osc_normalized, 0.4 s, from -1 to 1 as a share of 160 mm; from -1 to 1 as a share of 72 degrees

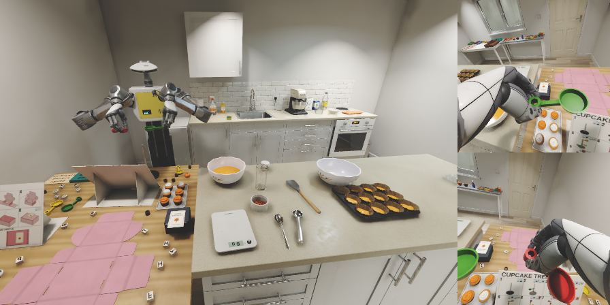R 722 -116 468, 27 29 -92, 85 -52 9, 19, tips 16 33 134, 26 68 135, 8 67 135, -11 47 60. L 722 108 468, 13 -37 -92, -94 -35 0, 18, tips 16 -33 133, 26 -66 135, 7 -69 135, -11 -46 60. Base. Camera 1867 161 779, -87 26 -41, 28 96 -1

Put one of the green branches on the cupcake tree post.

[-0.003, 0.000, 0.002, 0.000, 0.000, 0.000, 0.93, 0.006, 0.001, -0.004, 0.000, 0.000, 0.000, 0.000, 0.000, 0.000, 0.000, 0.000, 0.000, -0.003, 0.000, 0.002, 0.000, 0.000, 0.000, 0.94, 0.000, 0.000, 0.000, 0.001, -0.004, 0.006, 0.000, 0.000, 0.000, 0.000, 0.000, 0.000, 0.088, -0.456, 0.014]
